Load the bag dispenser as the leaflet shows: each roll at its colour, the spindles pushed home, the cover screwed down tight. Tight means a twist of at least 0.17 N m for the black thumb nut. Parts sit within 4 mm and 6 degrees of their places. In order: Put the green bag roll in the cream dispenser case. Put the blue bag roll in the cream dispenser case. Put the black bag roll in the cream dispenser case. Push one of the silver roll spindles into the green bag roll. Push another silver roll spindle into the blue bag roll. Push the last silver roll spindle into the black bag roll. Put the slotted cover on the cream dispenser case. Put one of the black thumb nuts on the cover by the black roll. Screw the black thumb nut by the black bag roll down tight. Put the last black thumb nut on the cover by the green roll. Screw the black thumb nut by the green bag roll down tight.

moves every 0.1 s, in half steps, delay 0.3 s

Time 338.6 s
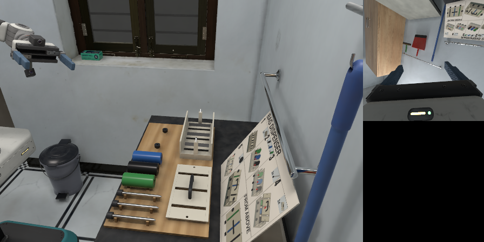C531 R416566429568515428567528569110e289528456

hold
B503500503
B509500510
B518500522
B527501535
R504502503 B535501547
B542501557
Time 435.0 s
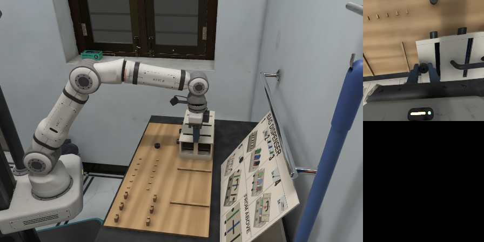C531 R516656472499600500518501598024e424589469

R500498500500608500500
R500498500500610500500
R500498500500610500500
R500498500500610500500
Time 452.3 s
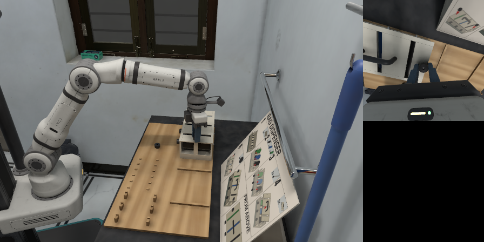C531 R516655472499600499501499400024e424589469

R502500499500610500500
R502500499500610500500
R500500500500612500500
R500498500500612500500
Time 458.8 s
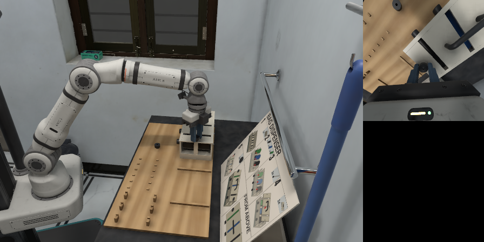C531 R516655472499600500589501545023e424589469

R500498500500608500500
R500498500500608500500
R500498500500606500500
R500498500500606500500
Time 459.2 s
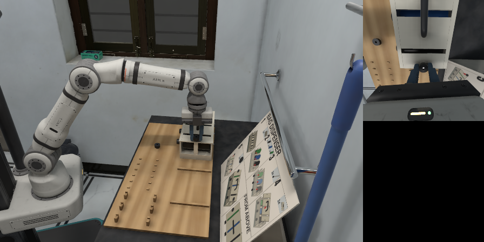C531 R516655472499600499597501476023e424589469

R500498500500606500500
R500498500500606500500
R500498500500606500500
R500498500500606500500
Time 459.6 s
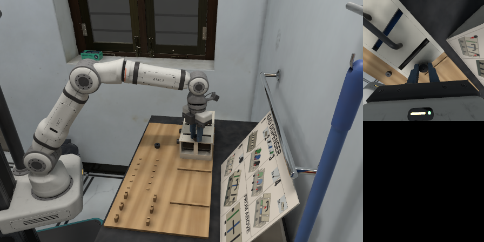C531 R516656472499600499541500409023e424589469

R502498499500606500500
R502498499500608500500
R502498499499608498500
R500498500499606498500
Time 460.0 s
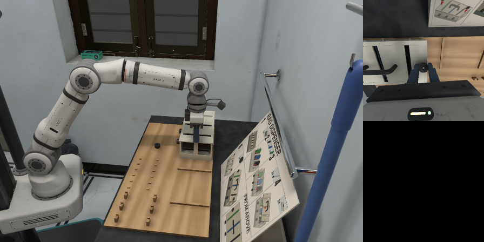C531 R516656472499600500464499407023e425589469

R500498500500606500500
R500498500502606499500
R500498500502608499500
R500498500500608500500
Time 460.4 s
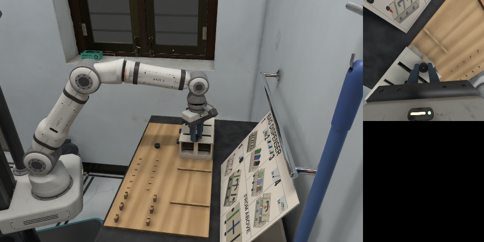C531 R516656472499600499412499452023e425589469

R500498500500608500500
R500498500500610500500
R500498500500610500500
R500500500500600500500
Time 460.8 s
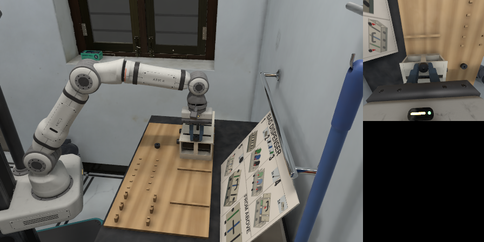C531 R516655472499600500408499539025e424589469

R500500500500562500500
R499500498500524500500
hold
hold
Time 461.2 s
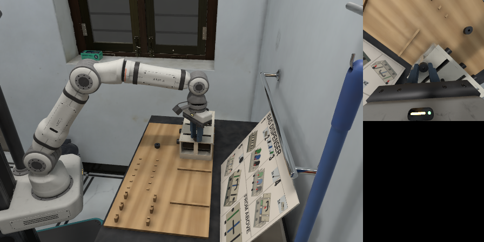C531 R516655472499600500449500586025e424589469

R500500500500526500500
R500500500500548500500
R500500500500536500500
R500500500500514500500
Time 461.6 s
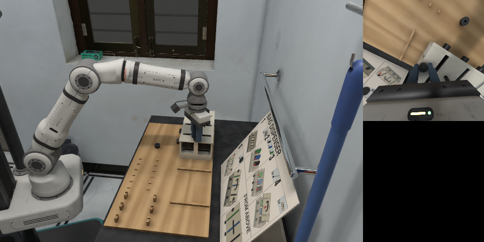C531 R516655472499600500455500589024e424589469

hold
hold
hold
hold
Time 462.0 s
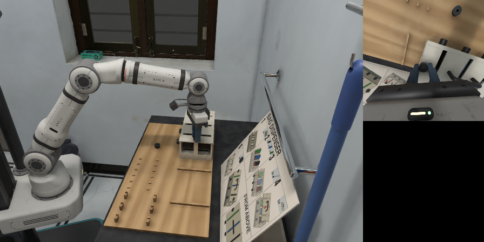C531 R516655472499600500475500597024e424589469

hold
hold
hold
R500502500500500500517
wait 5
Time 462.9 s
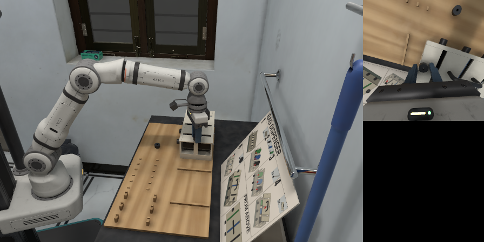C531 R517656472499600500475500597041e424589469

R497474499500490500500
R494452501500480500500
R486448504500472500500
R482458508500466500500
R478472510500464500500
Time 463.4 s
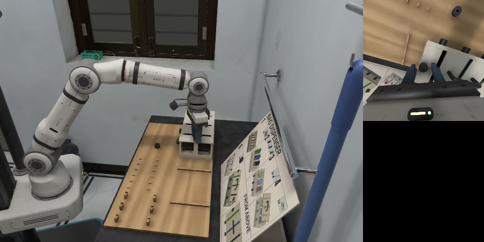C531 R516651472499600500468500595041e424588469

R474486510500464500500
R472494511500464500500
R473496513500464500500
R473498513500464500500
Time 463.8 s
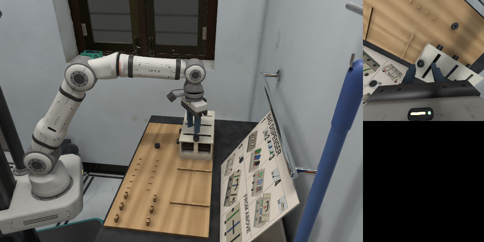C531 R511644474499600500444500583041e419585470

R473498513500462500500
R471496513500462500500
R471498513498464501500
R472498511500464500500
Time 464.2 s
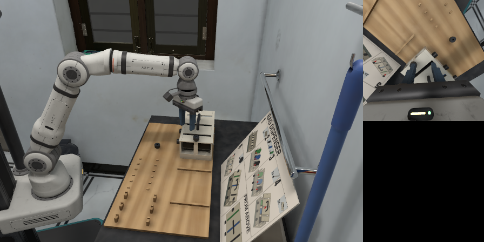C531 R506644477499600500426500567041e413582470

R472498511500464500500
R473498513500464500500
R474498514501464502500
R473498513501464502500
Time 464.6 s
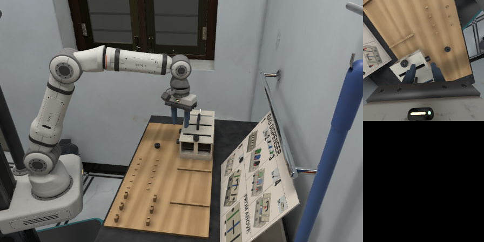C531 R500644479500600500410500544041e407579471

R470498512500464500500
R470498512500464500500
R473498513500464500500
R473498513500464500500
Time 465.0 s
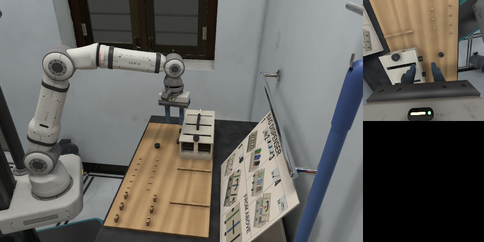C531 R494643482499600500402499518041e402577471

R471498513500462500500
R473498513500462500500
R475500512500464500500
R475504512500464500500
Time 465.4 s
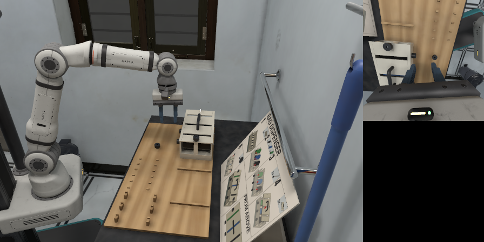C531 R488643485499600500401499490041e396575471

R475506512500464500500
R476510511501464502500
R477514508500464500500
R480524509500464500500
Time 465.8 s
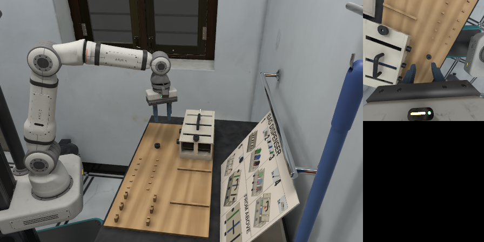C531 R482643488500600500407500462041e391574471

R484532508498464501500
R491546504498464501500
R495560503500464500500
R496572502500464500500
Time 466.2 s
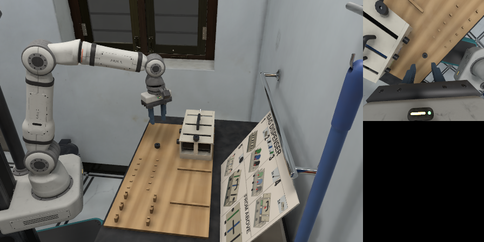C531 R477649490499600499423499436041e388573471

R498574501500466500500
R500564500500476500500
R502548499500488500500
R499528498
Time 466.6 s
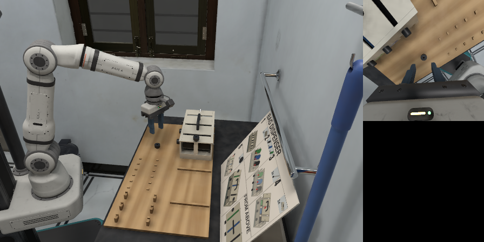C531 R476664490499600499444499417041e391574472

R499512498502498499500
hold
R500500500500500500500
hold
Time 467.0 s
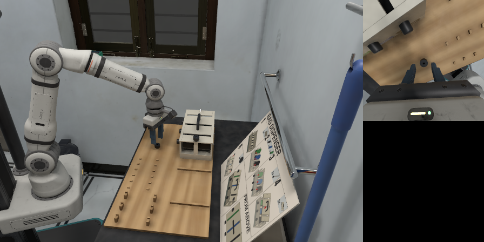C531 R476671490499600499448499414041e394574473

hold
R500498500
hold
hold
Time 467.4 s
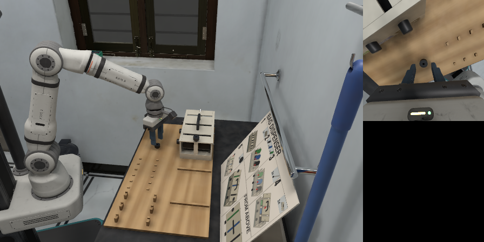C531 R476671490499600499449499414041e394574473

hold
R500514500
R500530500
R502534499
R499528498
R499516498
R500506500
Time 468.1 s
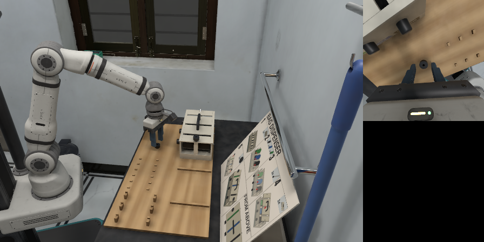C531 R476676490499600499449499414041e396575473

hold
hold
R500498500500500500476
hold
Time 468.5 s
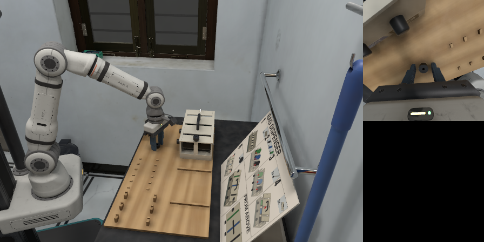C531 R476678490499600499449499414041e397575473

hold
hold
hold
hold
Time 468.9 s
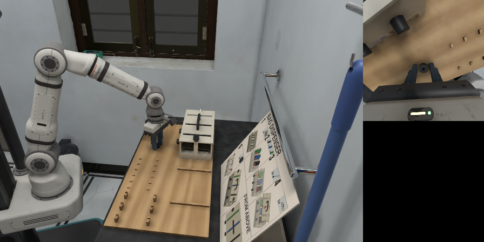C531 R476678490499600499449499414023e397575473

R500500500500500500493
R500500500500500500504
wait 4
R500478500500490500500
R500454500500480500500
R497434499500472500500
R498424501500466500500
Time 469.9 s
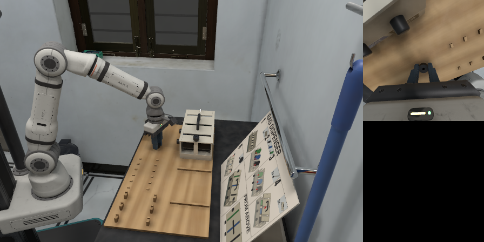C531 R477675490499600499453499412023e396575473

R500416500500464500500
R503416501500464500500
R506424504498462501500
R511434510498462501500
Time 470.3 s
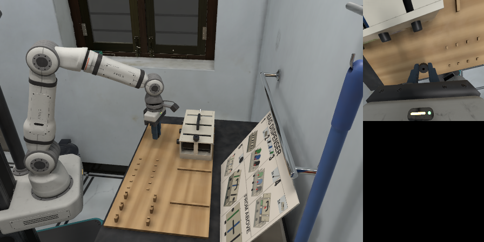C531 R476658490500600500477500403023e390573472

R524450522501464502500
R537464531501464502500
R550482541500462500500
R556494549500462500500
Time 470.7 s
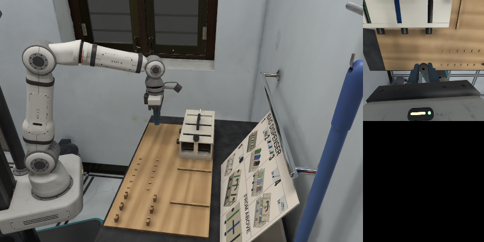C531 R479645493499600499501499400023e390573472

R560500554500464500500
R563502555500464500500
R562502553502462499500
R562502553501462497500
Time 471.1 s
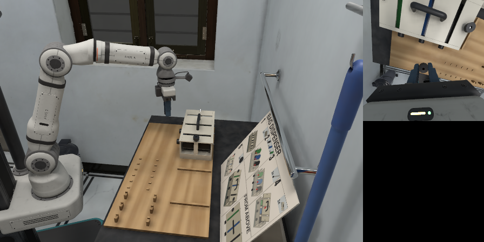C531 R491643503499600499529499404023e403578477

R562502553501464497500
R563502555500464500500
R564502552500462500500
R564502552500462500500
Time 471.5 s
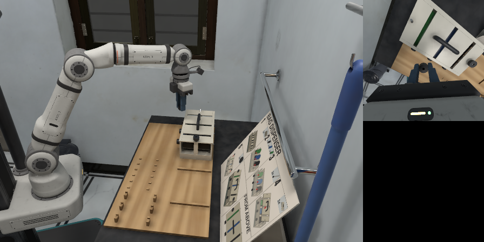C531 R505643514499600499555500416023e418586484

R560504554502464499500
R557510551502466499500
R539524532499478498500
R518534516499490498500
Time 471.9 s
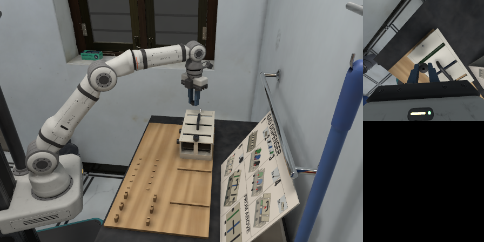C531 R520644527499600499578501438023e434601493

R504522505502496499500
R501510502
R500504500500500500500
hold
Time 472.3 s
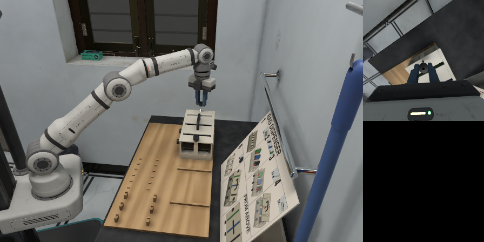C531 R524649530499600499583500444023e441610497

hold
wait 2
R500506500
R500514500
R498516501
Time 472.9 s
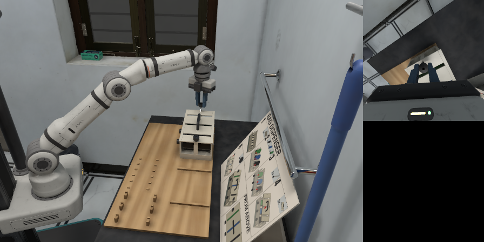C531 R524650530499600499583500444023e440609497

R497512499
R499506498
R500504500
hold
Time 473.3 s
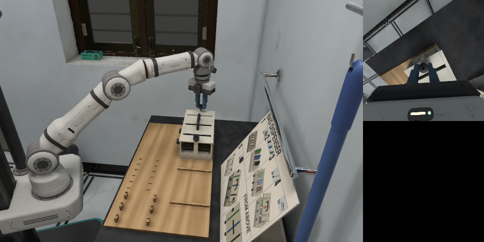C531 R524653531499600499583500444023e440608496

R500500500
hold
R500506500
R500512500500506500500
R500508500500544500500
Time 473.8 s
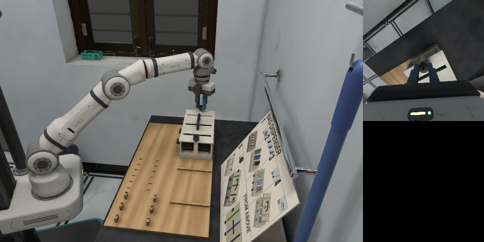C531 R524653530499600499583500444023e440608496

R501502497500582500500
R501502497500600500500
R501502497500604500500
R502502499500604500500
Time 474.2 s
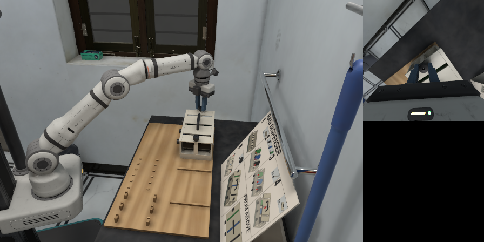C531 R524655531499600499561500421023e439608496

R500502500500604500500
R500502500500604500500
R500502500500604500500
R500502500500604500500
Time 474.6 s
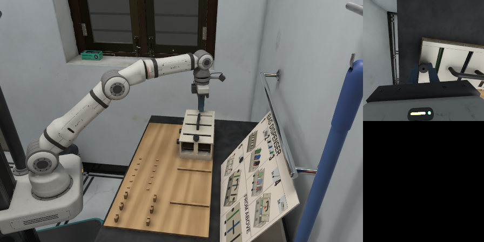C531 R524655530499600499488499401023e439608496

R500500500500604500500
R500500500500604500500
R500500500500604500500
R501500502500604500500
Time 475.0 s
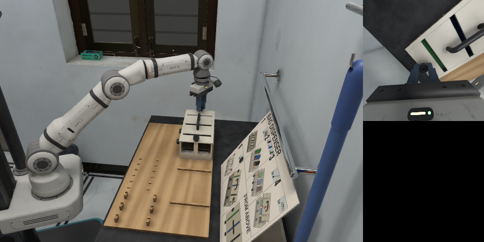C531 R524655530499600499421499438023e439608496

R503500501500602500500
R503500501500602500500
R503500501499604498500
R503500501499604498500
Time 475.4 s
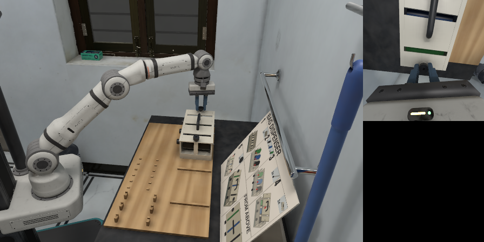C531 R524655530499600499401499511023e440608496

R503500501499598498500
R503500501499562498500
hold
hold
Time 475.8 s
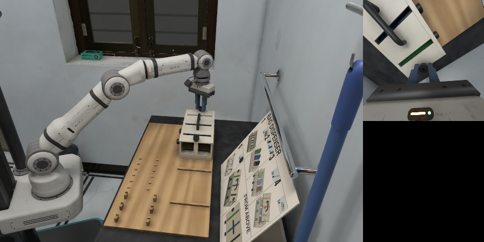C531 R524655530499600499436500577023e439608496

hold
R503500501502500499515
R503500501502500499510
R503500501499498498500
hold
